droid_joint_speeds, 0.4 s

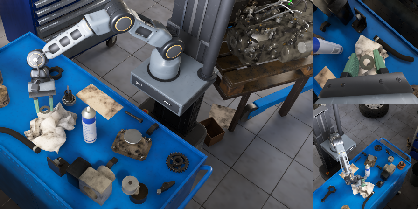R joints 26 43 73 -136 -62 -100, 637 -147 154, 39 50 -77, 80 -60 2, 40. Torso joints 456. Camera 1146 648 1308, -55 -33 -77, -62 78 11

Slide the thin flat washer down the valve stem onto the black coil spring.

[0.26, -0.56, 0.93, 0.24, 0.51, -0.01, 0.68, 0.000]
